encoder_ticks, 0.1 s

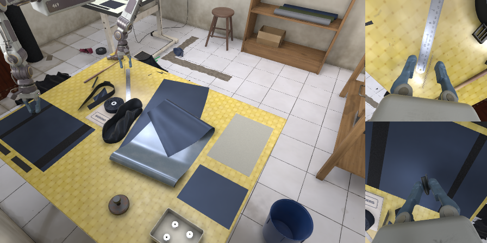R joints 112 37 -9 97 8 9 9, 350 -466 102, 23 -25 -94, -74 -68 0, 11. L joints 80 25 48 107 30 31 -60, 315 100 52, 24 -21 -95, -64 -76 0, 38. Torso joints 590. Base. Camera 1388 -624 846, -45 53 -72, 76 65 0
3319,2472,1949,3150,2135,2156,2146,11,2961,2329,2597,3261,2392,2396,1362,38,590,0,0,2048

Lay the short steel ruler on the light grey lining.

3320,2472,1948,3151,2135,2156,2146,0,2981,2302,2620,3229,2426,2356,1386,38,590,0,0,2048
